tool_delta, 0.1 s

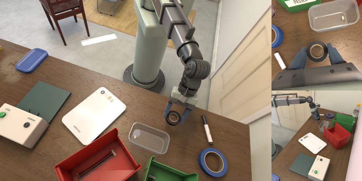R 206 586 250, -17 88 -44, -94 0 35, 61. Camera 675, 7 84 53, 100 -8 0

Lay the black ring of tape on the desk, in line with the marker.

R462482515500500500494
